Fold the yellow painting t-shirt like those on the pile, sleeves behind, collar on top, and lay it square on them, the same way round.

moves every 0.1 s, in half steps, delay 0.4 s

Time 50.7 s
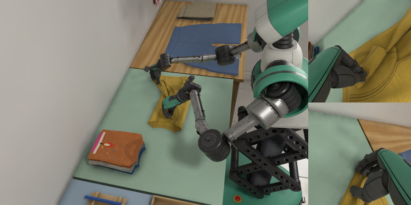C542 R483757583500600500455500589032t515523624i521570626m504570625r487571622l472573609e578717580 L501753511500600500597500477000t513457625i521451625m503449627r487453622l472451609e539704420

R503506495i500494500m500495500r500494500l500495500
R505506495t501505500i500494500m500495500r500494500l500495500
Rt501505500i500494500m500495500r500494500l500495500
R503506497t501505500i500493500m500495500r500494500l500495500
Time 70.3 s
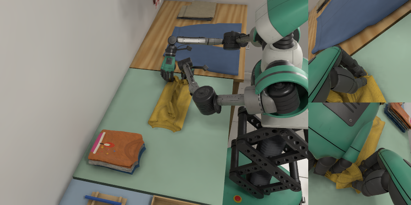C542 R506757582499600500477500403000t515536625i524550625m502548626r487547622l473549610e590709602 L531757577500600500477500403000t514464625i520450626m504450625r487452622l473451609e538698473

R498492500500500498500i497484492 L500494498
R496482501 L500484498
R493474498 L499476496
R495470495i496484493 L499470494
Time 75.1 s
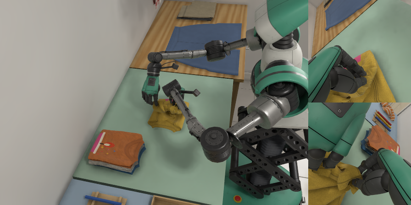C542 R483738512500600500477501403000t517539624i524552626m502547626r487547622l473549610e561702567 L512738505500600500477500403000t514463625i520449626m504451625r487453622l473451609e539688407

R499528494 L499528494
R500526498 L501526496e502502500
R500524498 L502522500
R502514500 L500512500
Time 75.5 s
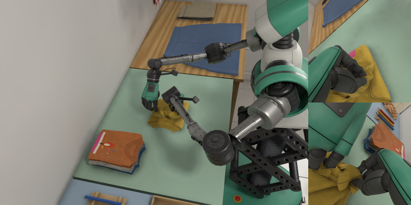C542 R483745509500600500477500403000t517539624i524552626m502547626r487547622l473549610e561703564 L511745502500600500477500403000t514463625i520449626m504451625r487453622l473451609e540691406

hold
L500500500
hold
hold
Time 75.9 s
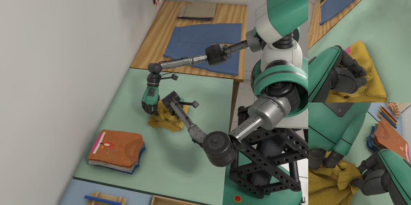C542 R483749508500600500477500403000t517539624i524552626m502547626r487547622l473549610e562704563 L511749502500600500477500403000t514463625i520449626m504451625r487453622l473451609e540691406

hold
R500500500t501525488i496485493m502495496r500502500l499502500 Lt504472488i499516493m500505497r500498500l499498501
Rt500508496i497500499m501506499r500510501l496511501 Lt502490495i501499499m500493499r499490501l498491502
R500502500t498487500i499516501m501519501r500519501l498520501 L502500500t501509499i500486500m500481500r499480500l498480501
Rt498479501i499519499m500522501r500519500l500520500 L502500500502500500500t500518500i499479499m500478500r500479501l500478500
Rt499477501i499517498m501516499r501512499l502513499 Lt500522501i499481499m500483500r501487499l501486499
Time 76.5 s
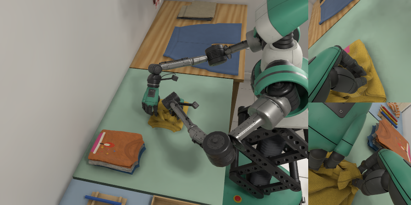C542 R483750508500600500477500403000t517539624i523553626m502547625r487547622l472549610e562705563 L511750502500600500477500403000t515463625i521449626m504451625r487453622l473451609e540691406

R500500500500498500500t500489500i499508498m501510499r500508499l501507499 L500500500t499511501m500493501r501492499l501492499
Rt500498500i499502500r500506499l502505499 Li500497500l501496499
Lt500499500r500497500
R499498496l501502500 L499500496
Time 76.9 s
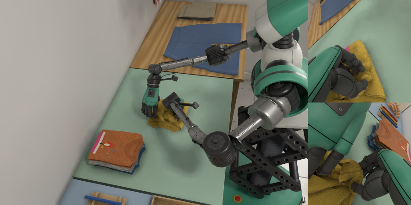C542 R483750508500600500477500403036t515520624i521573625m503570625r488568622l471572610e562705563 L511750502500600500477500403037t515479624i521428625m504427625r487430622l472428610e541692406

R498498490 L498500492
R496498484 L496500484
R497500480 L497498480
R496500476 L496498476
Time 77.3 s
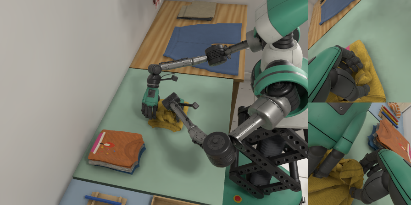C542 R483750508500600500478500403038t515520624i521573625m504573625r487573621l473576609e562704563 L511750502500600500477500403038t515480624i521427625m504427626r487427622l472425609e541692406

R496498474 L496498474
R494496475e490486486 L493498473
R493496473e489482488 L493498473
R493494471e487478487 L493496471
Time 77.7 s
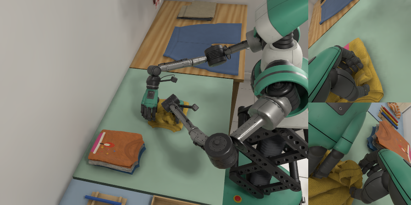C542 R482750505500600500478500403038t515520624i521573625m504573625r487573621l473576609e561703560 L511750498500600501477501403038t515480624i521427625m504427626r487427622l472424609e542691403

R493492471e488476484 L492492469
R494486475e491476488 L494486475
R496484483e492482494 L498484482500498500500
R499478494e495486503 L500478492500496500500
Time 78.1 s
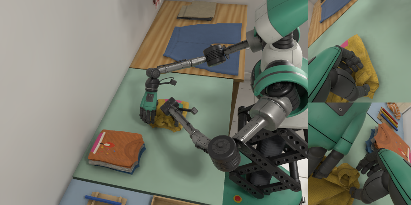C542 R480749499500600500478500403038t515520624i521573625m504573625r487573621l473576609e558700556 L509749493500600501477500403038t515480624i521427625m504427626r487427622l472424609e544690400

R497474503e495484512 L503474495498492500500
R497464511e495478520 L506464501500486500500
R496458517e494474524 L511460503500480498500
R496450526e495470530 L514450505500476500500
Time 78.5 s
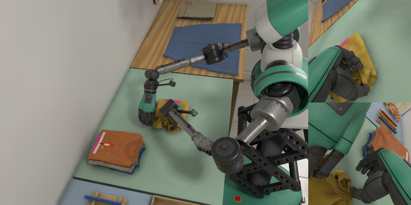C542 R479746495500600500478500403038t515520624i521573625m504573625r487573621l473576609e557696555 L508746488500600501478501402038t515480624i521427625m504427626r487427622l472424609e546688397

R497450530e497474530 L516452506500476500500
R499466523 L512466505500484500500
hold
hold
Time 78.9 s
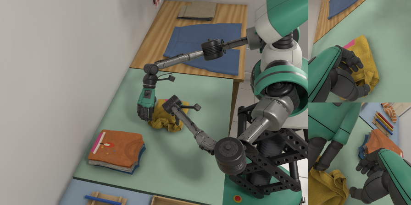C542 R478738498500600500478500403038t515520624i521573625m504573625r487573621l473576609e555691560 L510739489500600500490500400038t515480624i521427625m504427626r487427622l472424609e547685394

hold
hold
R501498506t500501500i500499500m500499500r500499500l500499500 L503498503500494500500t500499500i500501500m500501499r500501500l500501500
R501498512500498500500 L506496507500490500500
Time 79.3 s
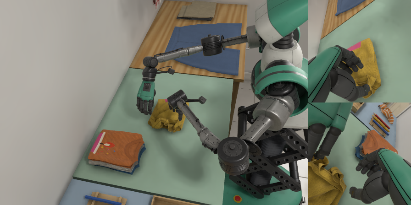C542 R478734501500600500478500403038t515520624i521573625m504573625r487573621l473576609e555689562 L512734490500600500498500400038t515480624i521427625m504427626r487427622l472424609e548683392

R502500516 L509496510500486500500
R502500518500496500500 L509498512500484500500
R505500519500496500500 L511498512500482500500
R503498522500496500500 L512496514500480500500
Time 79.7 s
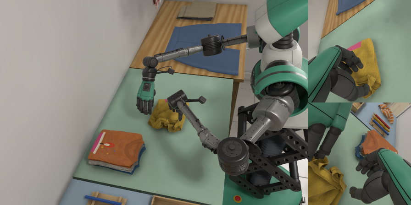C542 R478734502500600500478500402037t515521624i521572625m504573625r487573621l473575609e555689563 L512734490500600500501500400037t515479624i521428625m504428625r487427622l472425609e548683392

R504500526500496500500 L512496516500476500500
R505500528500494500500 L514496517500474500500
R507500527500494500500 L514498517500474500500
R505498528500494500500 L515498519500472500500
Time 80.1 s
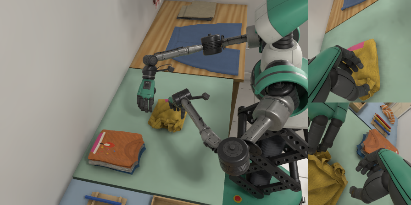C542 R479734506500600500480500402036t515521624i521572625m504572625r487573621l473575609e556690565 L514734493500600500513500401036t515479624i521428625m504428625r487427622l472425609e549683392

R505500530500494500500 L515498519500470500500
R508500531500492500500 L515498521500468500500e489502513
R508500531500492500500 L513498521500468500500
R508498531500492500500 L512498524500466500500
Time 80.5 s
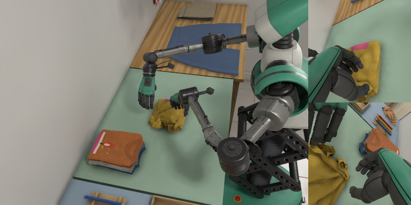C542 R480734512500600500485500401036t515521624i521572625m504572625r487573621l473575609e557690568 L517733497500600500534500406036t515479624i521428625m504428625r487427622l472425609e548683393

R508500531500492498500 L514498523500466500500
R506500532500492498500 L512498526500464500500
R505500528500492500500 L512498526500464500500
R506498525500492500500 L510500526500462498500
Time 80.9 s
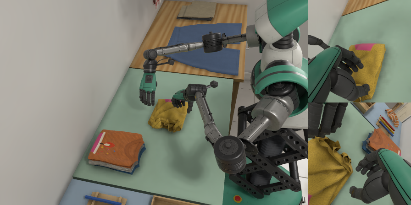C542 R481734518500600500490500401036t515521624i521572625m504572625r487573621l473575609e558691572 L519733500500600500552500415036t515479624i521428625m504428625r487427622l472425609e546685396

R508498525500492500500 L509500527500462500500
R506500525500492500500 L507500529500462500500
R506502523500490500500 L507502529498462500500e471516560
R507502521500490500500 L507504529498462500500
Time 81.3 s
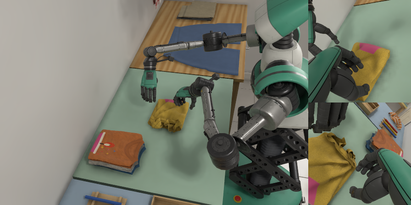C542 R483734524500600500496500400036t515521624i521572625m504572625r487573621l473575609e558691574 L522733506501600500574500433036t515479624i521428625m504428625r487427622l472425609e541689403

R507504519500492500500 L505506528500464500500
R507508519500492500500 L505510528500464500500
R509510518500492500500 L504512526500464500500
R508512517500490500500 L505512528500464500500
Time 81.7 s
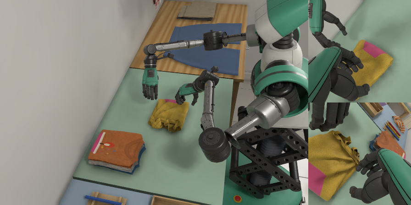C542 R484735529500600499503499400036t515521624i521572625m504572625r487573621l473575609e559690575 L523734512500600500589500455036t515479624i521428625m504428625r487427622l472425609e536693414

R508514515500490500500 L502514526500466500500
R509514512500492500500 L502516526498468500500
R509516512502492500500 L500518525498468500500e497514556
R509516512502492500500 L502518524500470500500
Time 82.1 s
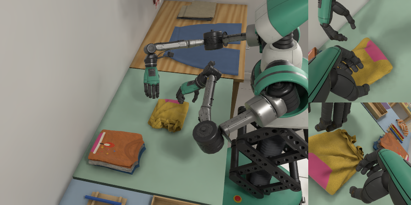C542 R485737532500600499508499400036t515521624i521572625m504572625r487573621l473575609e560691577 L524736517500600501597500476036t515479624i521428625m504428625r487427622l472425609e534698427

R509516510500492500500 L499516523500472500500
R508516508500494500500 L499516521500474500500
R508516506500494500500 L497516521500474500500
R508516506500494500500 L499516521500476500500
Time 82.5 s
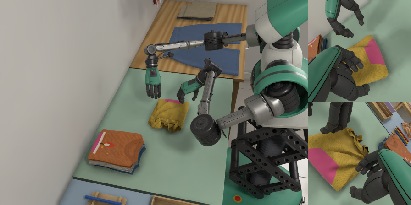C542 R487740535500600500514500401036t515521624i521572625m504572625r487573621l473575609e560692577 L524740522500600500600500501036t515479624i521428625m504428625r487427622l472425609e533701438

R507514504500494500500 L498516519500478500500e505504536
R505512503500494500500 L498514517500480500500e499496531
R505512503500494500500 L497512513500482500500e498492527
R505512503 L499512513500484500500e500494525
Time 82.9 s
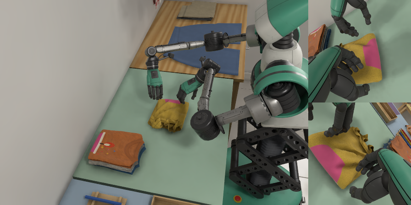C542 R488743536500600500518500402036t515521624i521572625m504572625r487573621l473575609e561693577 L523743526500600500599500516036t515479624i521428625m504428625r487427622l472425609e535705447

R504508501500496500500 L498508511500486500500e499492523
R504506501 L498506511500490500500e498490519
L497504505500494500500e498494511
R502502500
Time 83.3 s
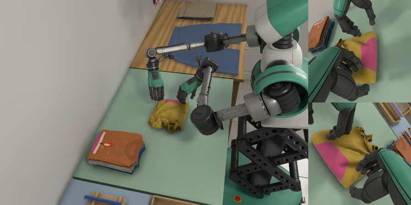C542 R489746537500600500522500402036t515521624i521572625m504572625r487573621l473575609e561694577 L523746529501600500596499529036t515479624i521428625m504428625r487427622l472425609e535704453

L500500500
hold
hold
R500502500 L500504500e496494501
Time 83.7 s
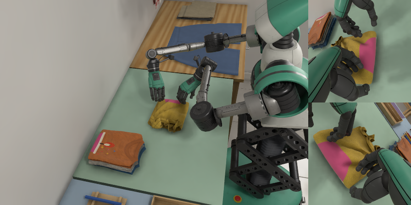C542 R490747537500600500523500403036t515521624i521572625m504572625r487573621l473575609e561694577 L522747531501600500594499534036t515479624i521428625m504428625r487427622l472425609e535703455

R500506500 L500508500e494490501
R500512500500498500500 L500514498e494490499
R500516500 L500516498e496492499
R500518498 L500518498e500498500
R500520498502500500500 L498518500500500502500e502502500
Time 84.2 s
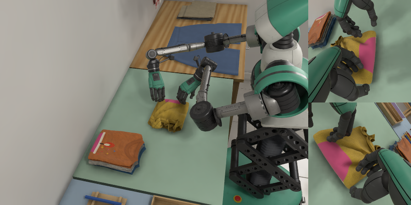C542 R490748537500600500523500403036t515521624i521572625m504572625r487573621l473575609e561695577 L522747531500600500594500534036t515479624i521428625m504428625r487427622l472425609e534702455

R502518500 L500520500
R502518500 L500518500
R500514500 L500516498
R500512498 L500512498
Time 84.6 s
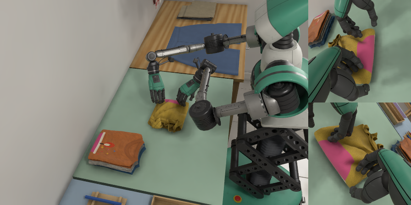C542 R490751537500600500524500403036t515521624i521572625m504572625r487573621l473575609e561695575 L522751530500600500594500534036t515479624i521428625m504428625r487427622l472425609e534701455

hold
L500502500
hold
R500500502i501500500
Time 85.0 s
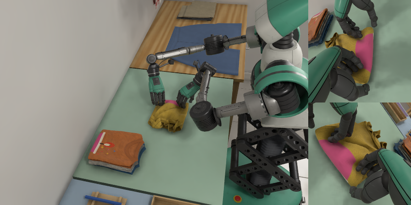C542 R490754537500600500524500403036t515521624i521572625m504572625r487573621l473575609e561696574 L522754530500600500594500534036t515479624i521428625m504428625r487427622l472425609e534702455

hold
R500502500m500501501 L500500500
L500502500
R500504500i500501500 L500504500
R500504500 Li500500501
R502504500 L500502500
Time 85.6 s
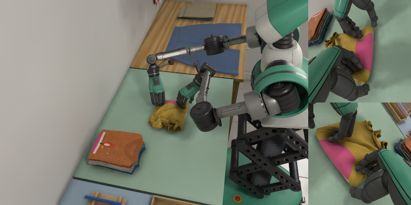C542 R490755537500600500524500403036t515521624i521572625m504572625r487573621l473575609e561696574 L522755530500600500594500534036t515479624i521428625m504428625r487427622l472425609e535702455

R502504500 L500504500m500500501
R500504500
Li501499500
R500504500 L500504500r500499500
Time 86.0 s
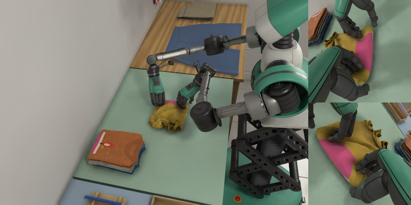C542 R490755537500600500524500403036t515521624i521572625m504572626r487573621l473575609e561696573 L522755530500600500594500534036t515479624i521428626m504428625r487427622l472425609e535702455

Ri499500500m500501500
Li500498500m500499500
hold
hold
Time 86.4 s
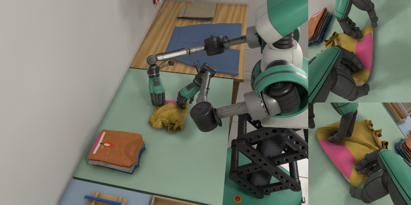C542 R490756537500600500524500403036t515521624i521572625m504572625r487573621l473575609e561697573 L522756530499600500594501534036t515479624i521428626m504428625r487427622l472425609e535703455

Ri500501500
Lr500501499
R498504500500500498500
R499504502496500499500 L500504500499500502500m501499500
R499504502493500498500i501501501 L502504501498500507500
R500506502491500498500 L502504501496500509500
R500506502491500498500 L502506501496500509500m500499501r500500501
R500506502491500498500 L500506500496500509500i500499500
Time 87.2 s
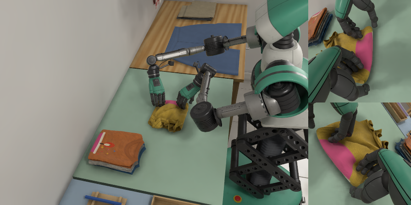C542 R490756537501600498524498403036t515521624i521572625m504572625r487573621l473575609e560696572 L522756530498600500594502534036t515479624i521428625m504428625r487427621l472425609e535703455

R499504502491500498500m500502501 L500504500498500507500
L500504500499500504500
R500504500 Lm499500500
L500502500
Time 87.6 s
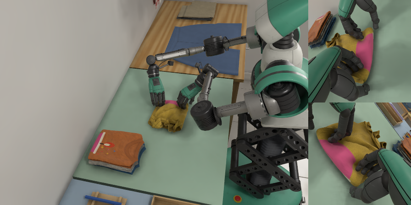C542 R490756537502600492524492403036t515521624i521572626m504572625r487573621l473575609e560696571 L522756530492600497594509534037t515479624i521427626m504427625r487427622l472425609e535703457

Ri500500499
hold
Rt500502500i500498500m500499500r500499500l500499500 Lt500499500i500501500m500501500r500502500l500502500
R501502498t500505500i500496500m500495500r500496500l500496500 L498502499t500495500i500505500m500505500r500506500l500505500
R501502496m500495500 L496502499l500505500
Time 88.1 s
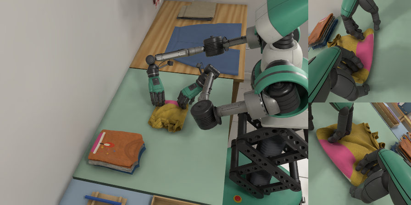C542 R490756537502599490524489403037t515521624i521572625m504573626r487573621l473575609e560696571 L522756530489599497593511534037t515479624i521427625m504427625r487427622l472425609e535703458

R501502496t500504500i500495500m500495500r500496500l500496500 L493502498t500496500i500505500m500505500r500506500l500505500
R501502496t500504500m500495500r500496500l500495500 L493502498t500496500i500505500m500505500r500506500l500505500
R503504495t500504500i500496500m500495500r500496500l500495500 L495502497t500496500i500505500m500505500r500506500l500505500
R503504495t500504500i500495500m500495500r500496500l500495500 L496504499t500496500i500505500m500505500r500506500l500505500
R501504496t500504500m500495500r500496500l500494500 L496504499t500496500i500506500m500505500r500506500l500505500
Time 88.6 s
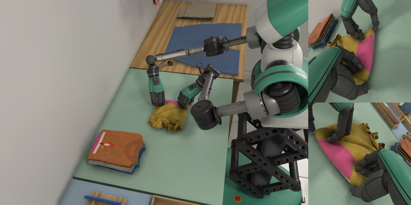C542 R490756536502599490524489403028t515526624i521568625m504568625r487568621l472571609e560696571 L521756530489599497593511534028t515474624i521432625m504432625r487433622l472431609e535703457

R501502496t499505500i500496500m500495500r500496500l500494500 L493504498t500496500i500506500m500505500r500506499l500505500
R501504496t499505500i500495500m500495500r500496500l500494500 L493504498t500496500i500506500m500505500r500506499l500505500
R501504496t499506500i500495500m500494500r500496500l500494500 L495504497t500495500i500507500m500506500r500506500l501505500
R501504496t500506500i500495500m500494500r500496500l500494500 L495504497t500495500i500507500m500506500r500505500l501505500
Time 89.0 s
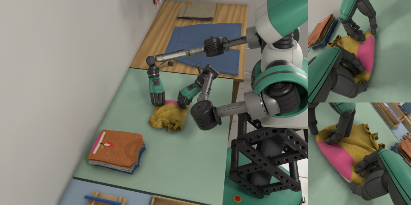C542 R490756535502599490524489403018t516530625i521563625m504562626r487563621l472564610e560697571 L520756530489599497593511534018t515470624i521437626m504437625r487440622l472437609e535702457

R501504496t500507499i500494500m500494499r500496500l500494500 L496504499t500494500i500508499m500506500r500505500l500505500
R501504498t500509499i500494500m500494499r500496500l501494500 L496506499t500493499i500509498m500507499r500506500l500505500
Rt499504499i500493500m500494500r500496500l501494500 Lt500492499i500508498m500507499l500505500
R500504500i500495499m500494499r500496500 L500504500t500495499i500505499m501503499l500504500
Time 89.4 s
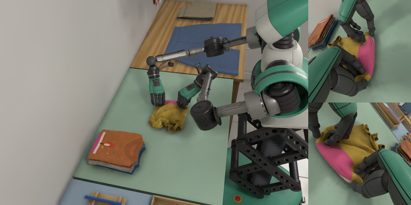C542 R491756534502599490524490403010t515533625i521558626m504557626r487558621l472556610e560697571 L519756529489599497593511534009t515467625i521443627m504442626r487447622l473444609e535702456

Ri500498499m500493499r500495500 Lt501485496i499508498m501504498
Rt501518495i499492497m500496497r500494500 Lt503473490i498513495m501508496
Rt502529490i499486495m501494496 L500506500t504464484i498518492m501511495
Rt504538484i498481492m501491494
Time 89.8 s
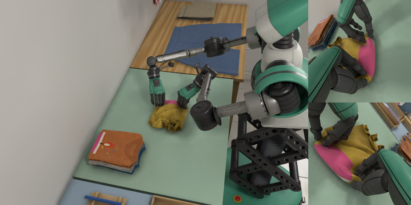C542 R491756533502599490524490403006t515533626i521555627m504553627r487554621l472550610e560698571 L518756529489599497593511534004t515466626i522448626m503446626r487452622l472449609e535702456

Rt503536484
hold
hold
hold
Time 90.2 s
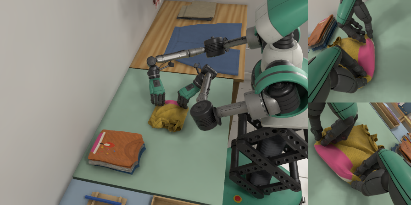C542 R491756533502599490524490403003t516535626i523554626m504553626r487547621l473549610e560698571 L518756529489599497593511534001t514464625i520450626m505447626r487453622l472451609e535702456

Rt502536484
hold
Rm502489495
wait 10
R500498502502500500500 L499498496500502498500
R500492500504500499500 L499492496499502496500
R498484499i493482492 L499486494499502494500
R497480497504502501500 L499480494501504496500
R497476497504502501500 L498476492501504496500
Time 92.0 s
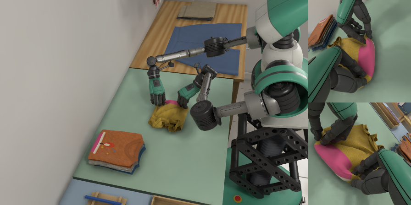C542 R491755533502599490524490403002t518536626i526553626m504553627r487547621l473549610e560698571 L519755529490599497594511533001t514464625i520449626m505447626r487453622l472451609e535702456

R499474496504502501500i496480491 L500474492501504496500
R499470494504502501500 L500472492501504496500
R497470495504502501500 L498472490501506496500
R496470493504504501500 L497470488501506496500
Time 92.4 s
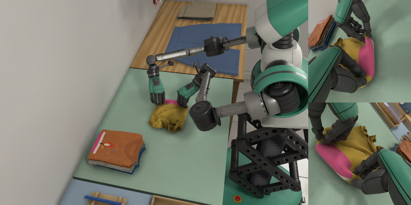C542 R490753533502600493523492403002t516537626i523554627m504553627r487547621l473549610e561697573 L518752528493600497595508531000t514464625i520449626m505448626r487453622l472451609e534701453

R498470492504504501500 L497470488501506496500
R498468492504504501500 L497468486501504496500
R498466490504504501500 L498468484501504496500e489478480
R497466488504506501500 L496466483501506496500e486466477
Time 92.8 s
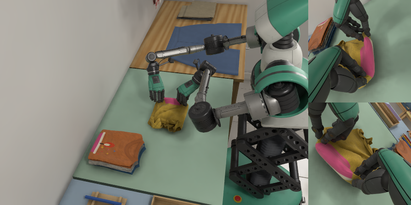C542 R490746532502600496521496402002t516537626i522554627m504553627r487547621l473549610e560695574 L518746526496600498596504528000t514464625i520449626m505448626r487453622l472451609e532699450

R497466486504506501500 L497466480501506496500e484458475
R496466484502506500500 L497466478499506496500e483450473
R498466482500506500500 L498466474500506498500e485450471
R497464480500508500500 L497464470500506500500e488448466
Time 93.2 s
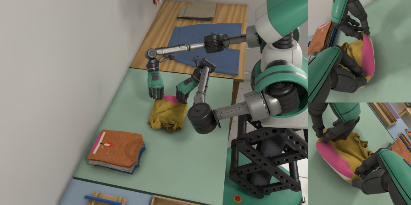C542 R489740530501600499519498402002t516537626i522554627m504553627r487547621l473549610e560694575 L518741524499600499597502525000t514464625i520449626m505448626r487453622l472451609e530694446

R499464478500508500500 L496466468500506500500e491450463
R498464476500508500500 L496464468500508498500e497458462
R498464476500510500500 L496464466500508498500
R498464474500510500500 L495464464500508500500
